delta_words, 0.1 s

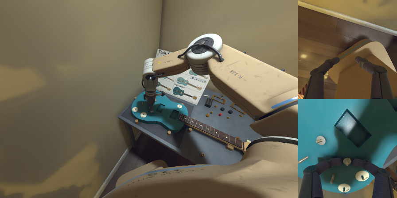R 10 541 392, 0 100 0, 16 0 -99, 25, tips 0 -21 130, 0 20 131. L -319 914 -165, 0 100 0, 22 0 98, 40, tips 0 28 146, 0 -28 147. Base. Head -20 49. Camera 1344, 0 75 66, 100 0 0

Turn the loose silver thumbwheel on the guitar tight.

R away 1 ccw 26 close 1t500500500i500500500 L right 0 tipaway 0 open 1t500500500i500500500
